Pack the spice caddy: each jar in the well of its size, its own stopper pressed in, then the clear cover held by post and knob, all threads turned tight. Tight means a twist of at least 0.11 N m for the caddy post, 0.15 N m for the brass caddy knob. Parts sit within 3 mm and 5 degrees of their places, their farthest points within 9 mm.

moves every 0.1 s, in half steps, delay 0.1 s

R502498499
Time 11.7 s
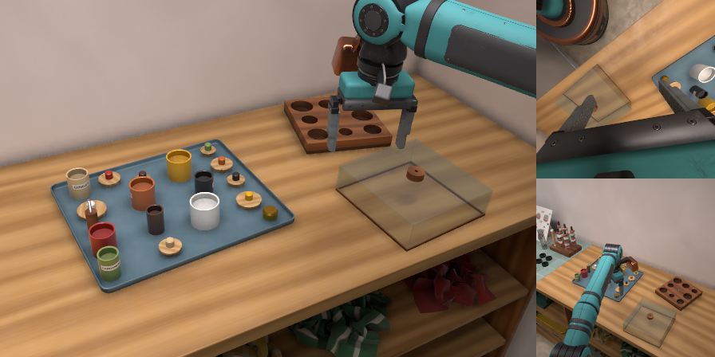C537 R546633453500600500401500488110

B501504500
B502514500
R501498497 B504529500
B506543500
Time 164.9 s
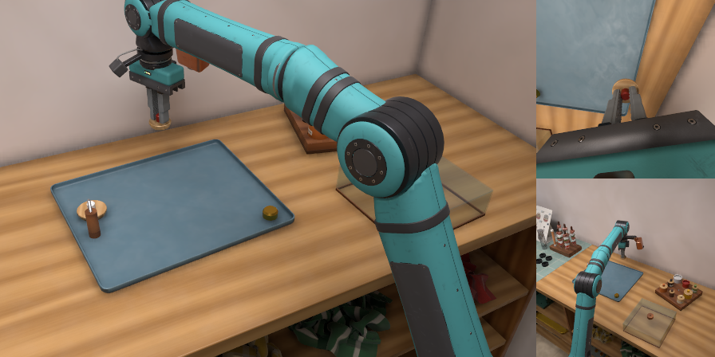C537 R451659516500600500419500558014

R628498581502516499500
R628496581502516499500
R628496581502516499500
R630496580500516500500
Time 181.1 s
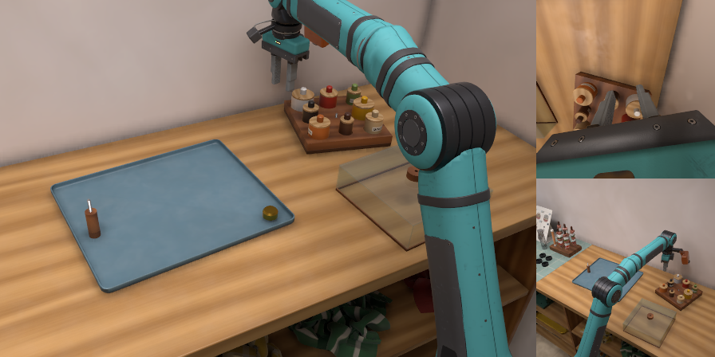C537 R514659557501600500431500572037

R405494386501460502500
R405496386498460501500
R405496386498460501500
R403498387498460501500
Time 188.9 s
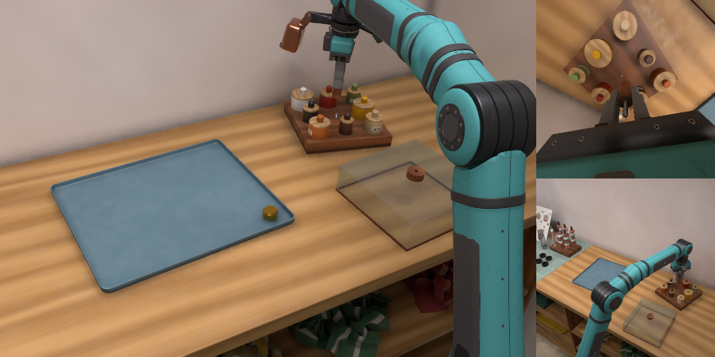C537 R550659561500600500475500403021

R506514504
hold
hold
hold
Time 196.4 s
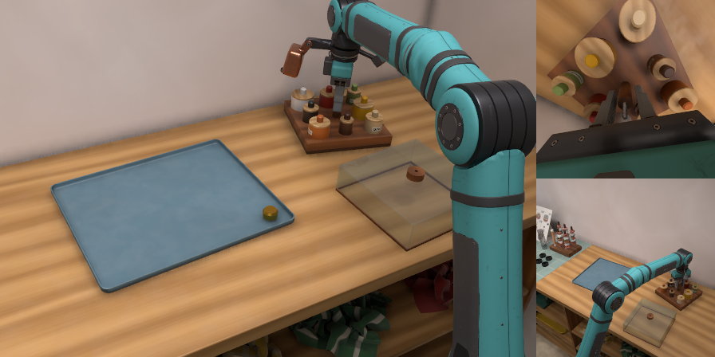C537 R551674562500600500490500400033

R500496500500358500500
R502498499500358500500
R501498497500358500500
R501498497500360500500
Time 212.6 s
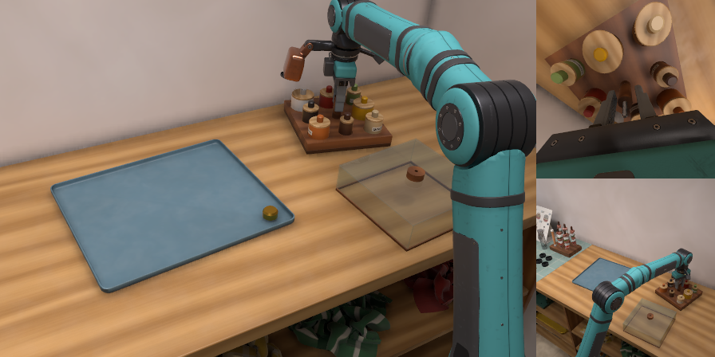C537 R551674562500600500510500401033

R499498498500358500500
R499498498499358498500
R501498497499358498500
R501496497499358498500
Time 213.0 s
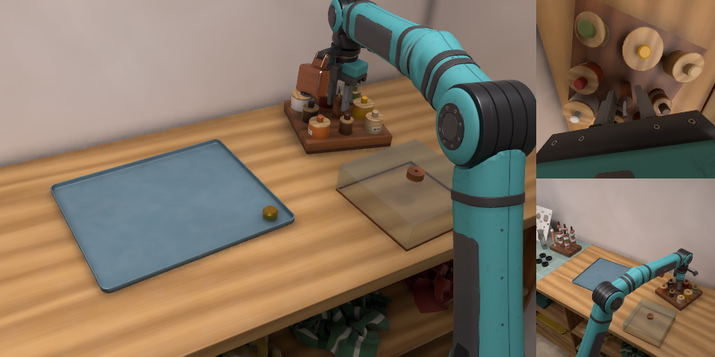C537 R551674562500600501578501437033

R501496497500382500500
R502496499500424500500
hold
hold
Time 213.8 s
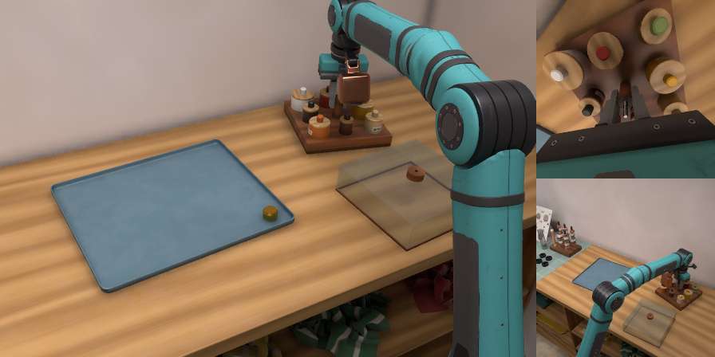C537 R551674562500600500600500505021

R501498497500524500500
R501498497500566500500
R501498497500606500500
R501498497500630500500
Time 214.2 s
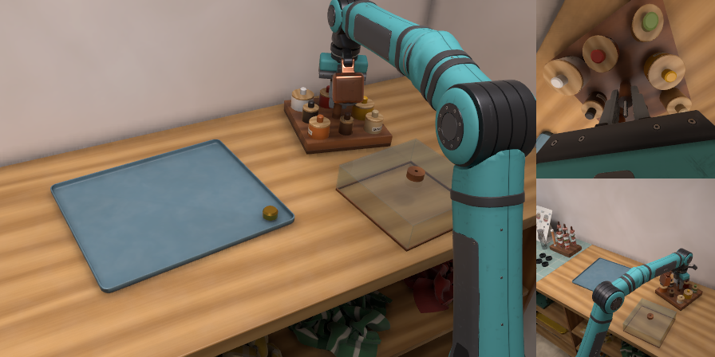C537 R551674562500600500599500486020

R501498497500638500500
R501498497500642500500
R501498497500642500500
R501498497500642500500
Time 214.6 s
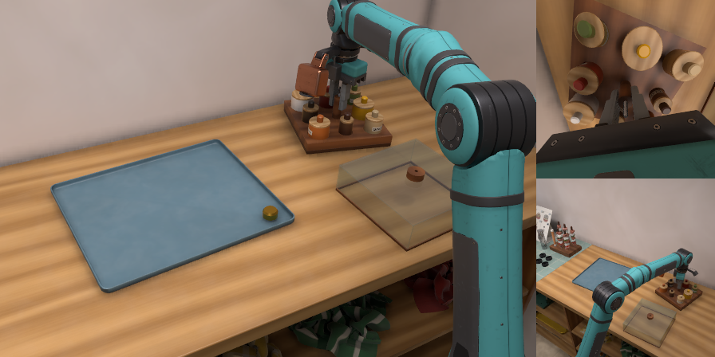C537 R551674562500600500562500422020

R501498497500642500500
R501498497500642500500
R501496497500642500500
R501496497500642500500
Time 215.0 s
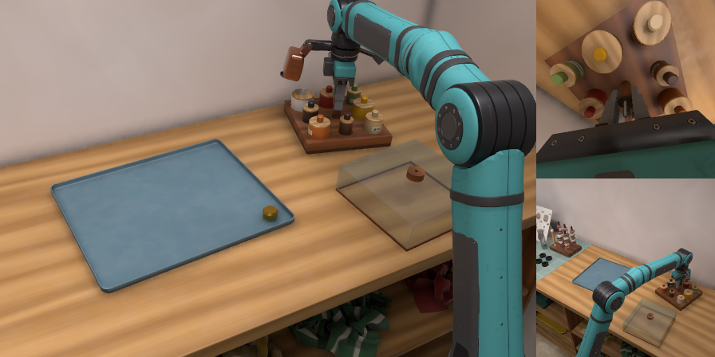C537 R551674562500600500489500401020

R501496497500642500500
R501496497500642500500
R501496497500642500500
R501496497500642500500
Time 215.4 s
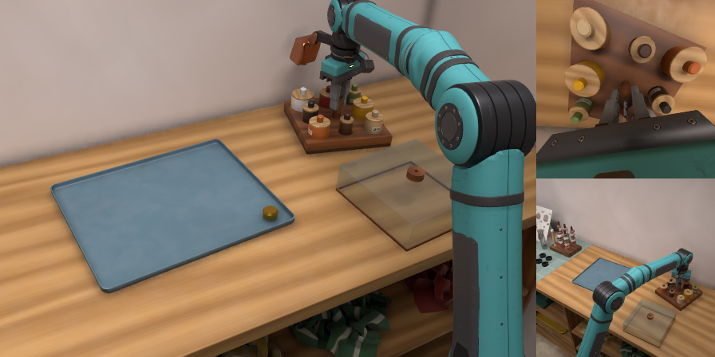C537 R551674562500600500422500438020

R501496497500642500500
R501496497500642500500
R501496497500642500500
R501496497500642500500
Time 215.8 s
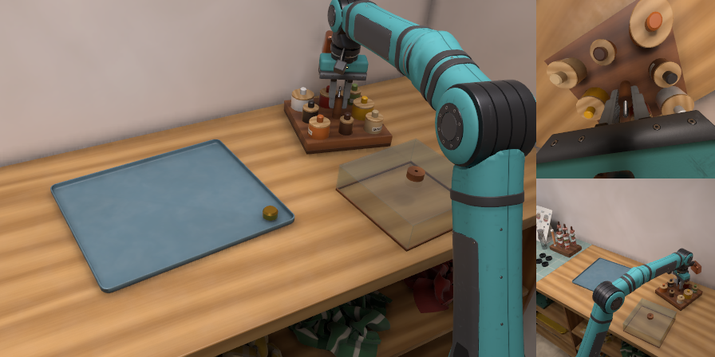C537 R551674562500600500401500512020

R501496497500642500500
R501496497500640500500
R501496497500640500500
R501496497500642500500
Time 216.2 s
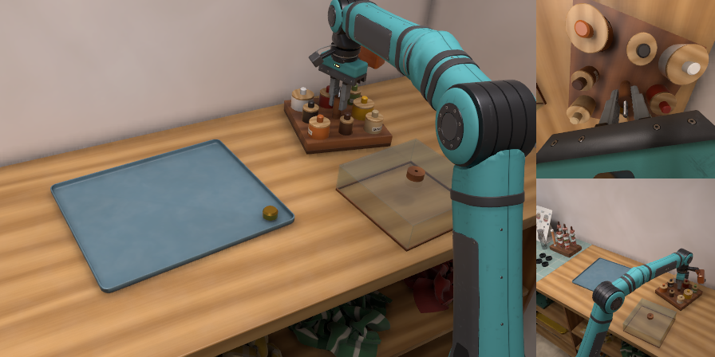C537 R551674562500600500446500584020

R501496497500642500500
R501496497500642500500
R501496497500640500500
R501496497500640500500
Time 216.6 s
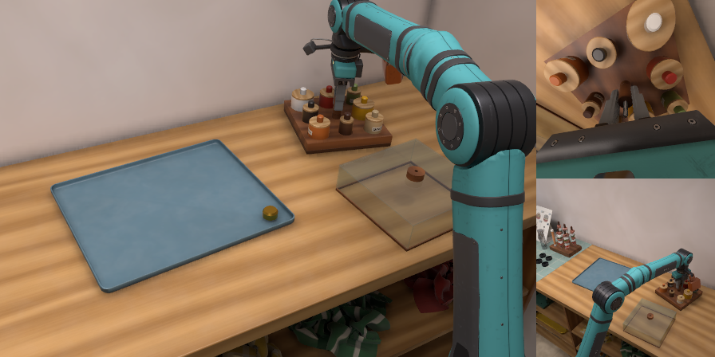C537 R551674562500600500512500599020

R501496497500642500500
R501496497500642500500
R501496497500618500500
R501496497500576500500
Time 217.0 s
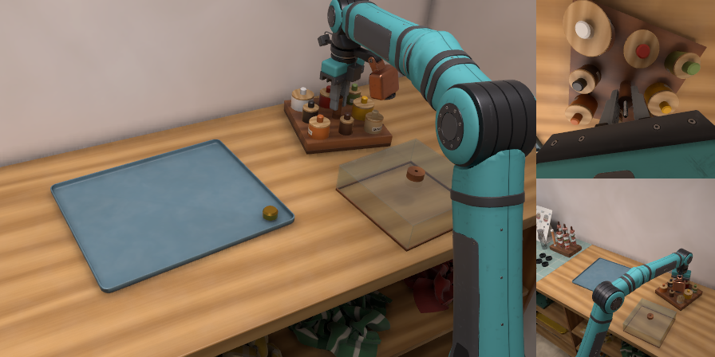C537 R551674562500600500579500562020

hold
hold
hold
hold
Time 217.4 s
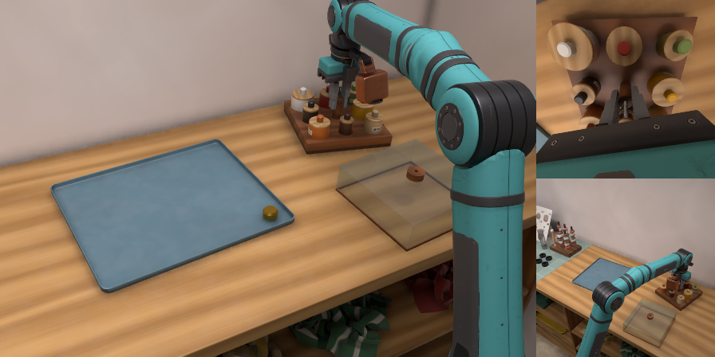C537 R551674562500600500591500541020

R501496497500500500512
hold
hold
hold
R500498500500492500500
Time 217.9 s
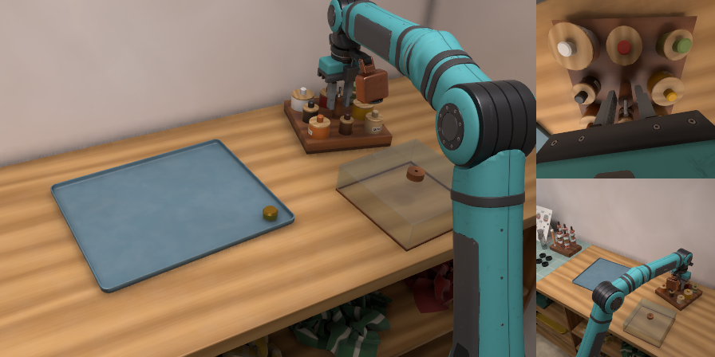C537 R551674562500600500591500541032

R500498500500456500500
R502498499500414500500
R501498497500380500500
R501496497500366500500
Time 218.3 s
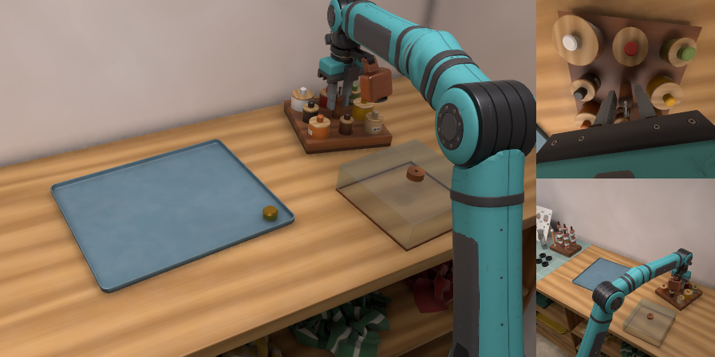C537 R551674562500600500577500564032

R501496497500360500500
R501496497500360500500
R502498499500358500500
R502498499500358500500
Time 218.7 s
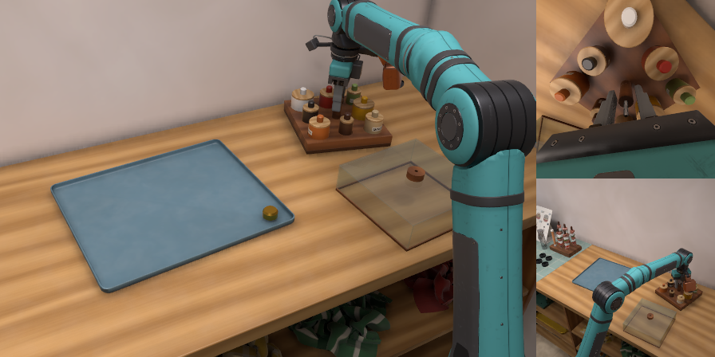C537 R551674562500600500510500599032

R502498499500358500500
R501496497503360501500
R501496497503360501500
R501496497501360502500
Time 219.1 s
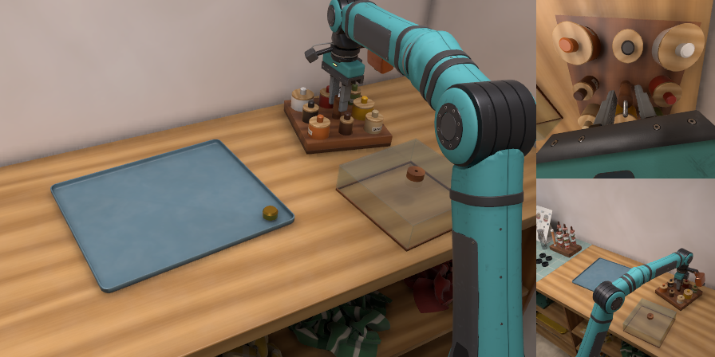C537 R551674562500600499444501583032

R501498497500358500500
R500498500500358500500
R501498497500358500500
R501496497501360502500
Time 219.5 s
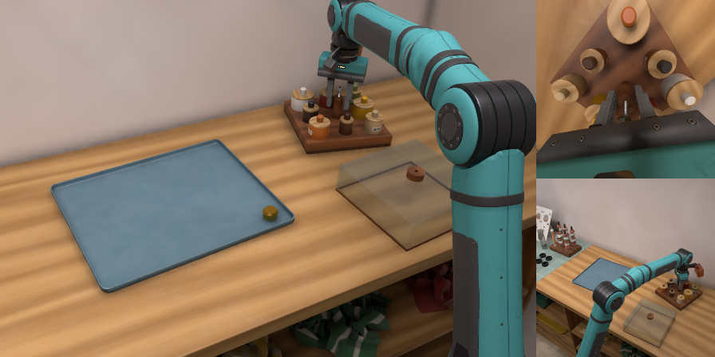C537 R551674562500600500402500519032

R501498497501360502500
R502498499501360502500
R502498499500358500500
R502498499500358500500
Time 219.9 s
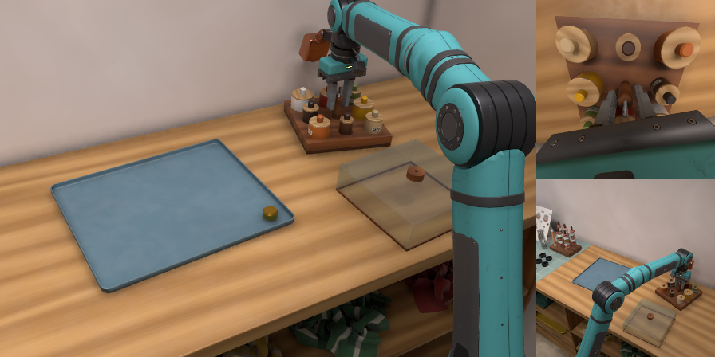C537 R551674562500600500423500437032

R501496497500358500500
R501496497500360500500
R501496497500360500500
R502498499500358500500
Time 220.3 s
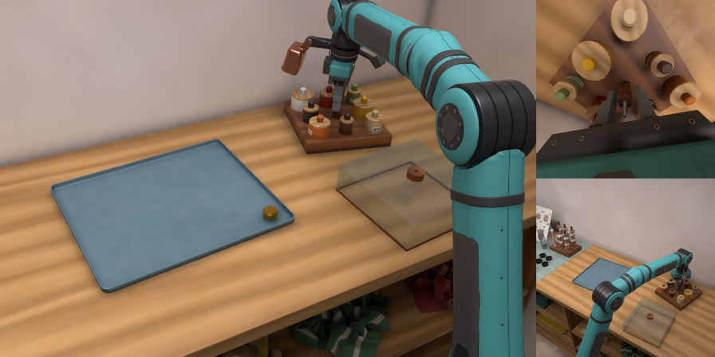C537 R551674562500600500490500400032

R500498500500358500500
R502498499500358500500
R501498497500360500500
R501498497499360498500
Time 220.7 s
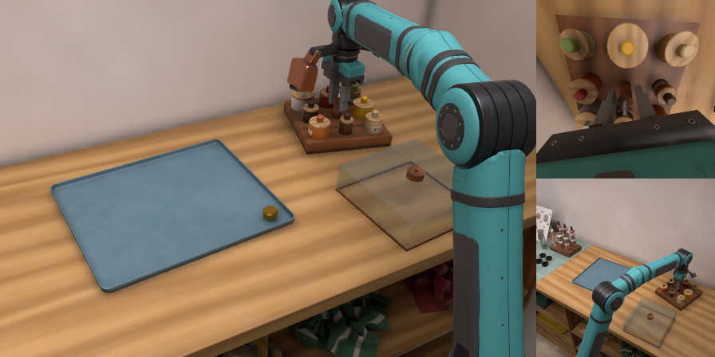C537 R551674562500600501556501417032

R501496497499360498500
R500496500499366498500
R502496499500402500500
R502498499500444500500
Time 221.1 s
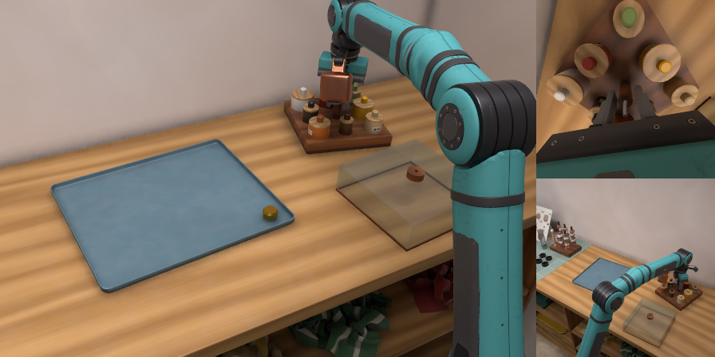C537 R551674562500600500598500480032

R501498497
R501498497500494500467
hold
hold
